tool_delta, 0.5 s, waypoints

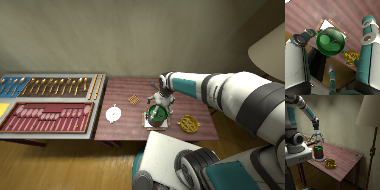R 116 604 307, 0 100 1, 95 0 -31, 141, tips 0 -80 147, 104 -34 136, 46 63 147, -46 63 147, -108 -35 133. Base. Camera 847, 0 84 54, 100 0 0

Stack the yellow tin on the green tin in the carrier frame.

R548578525499499500501t500501500i508497494m500500500r500501500l495498495
